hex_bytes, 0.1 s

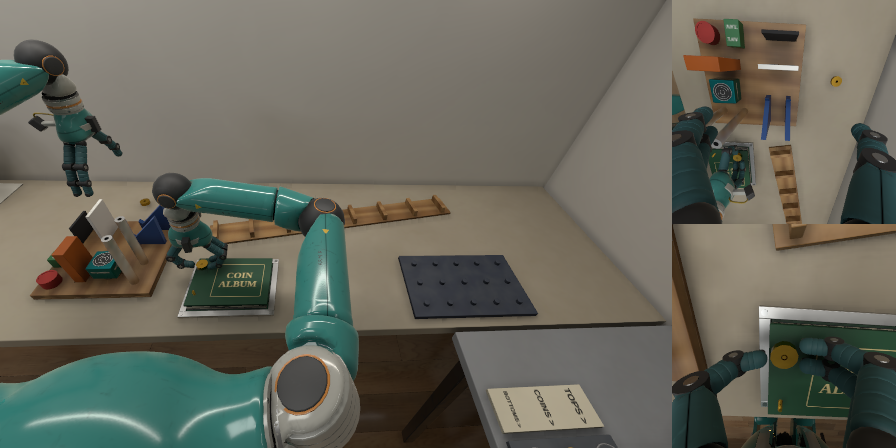R -298 617 481, 1 100 0, 98 -1 18, 31, tips 0 -25 129, 12 23 130, -12 23 130. L -529 432 609, 0 100 0, -6 0 100, 126, tips 0 83 140, 12 -82 142, -12 -82 142. Base. Camera 651, 4 68 73, 100 -6 0

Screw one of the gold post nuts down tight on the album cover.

800800800800804591D288008268008007DF8018007DF80180080080080080080000A800800800800800800800800800800800800
